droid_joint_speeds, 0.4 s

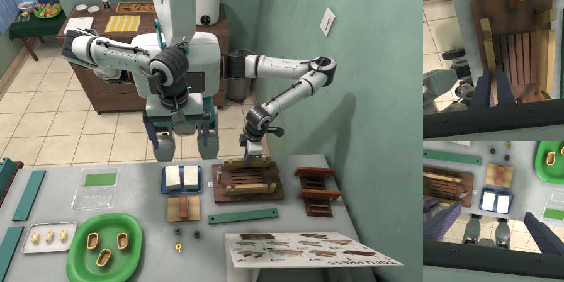R joints 138 0 -110 60 140 -100 55, 440 12 1158, 0 0 -100, 0 -100 0, 128. L joints 118 63 -117 128 98 -82 150, 352 259 888, 0 0 -100, 100 -2 0, 11. Torso joints 300. Base. Camera 849 53 1712, -59 7 -80, 9 100 2

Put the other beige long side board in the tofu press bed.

[0.00, 0.00, 0.00, 0.00, 0.00, 0.00, 0.00, 0.00, -0.02, -0.03, -0.11, 0.00, -0.08, 0.11, 0.01, 1.00, 0.000, 0.000, 0.000, 0.000]
